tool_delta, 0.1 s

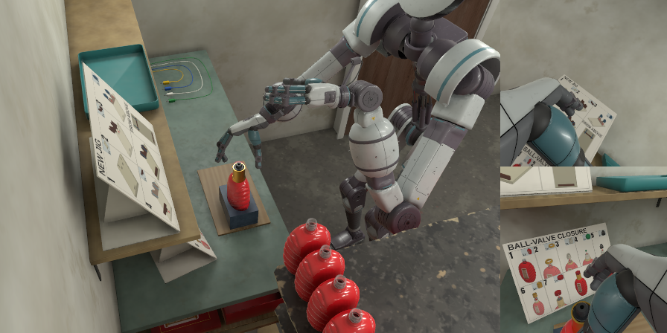R -8 1114 1069, -12 85 -52, -98 -1 20, 106, tips 21 -9 153, 30 127 154, 7 108 154. L 107 806 1068, -91 14 39, 41 35 84, 119, tips 21 14 152, 30 -130 154, 6 -130 154. Base. Camera 2188, 2 73 68, 100 -3 0

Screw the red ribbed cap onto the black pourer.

R500500500500500500513t500495499i504502499m502523500 B500500500
